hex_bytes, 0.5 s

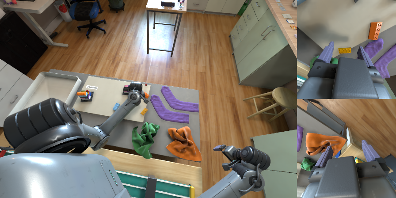R 422 716 -11, 0 100 0, 60 0 -80, 94. L -77 810 376, 0 100 0, 82 0 58, 77. Base. Head 53 64. Camera 910, 0 90 44, 100 0 0

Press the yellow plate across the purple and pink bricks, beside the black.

8008008008008008000004FF81B9E38028174BA2DD800800800800800
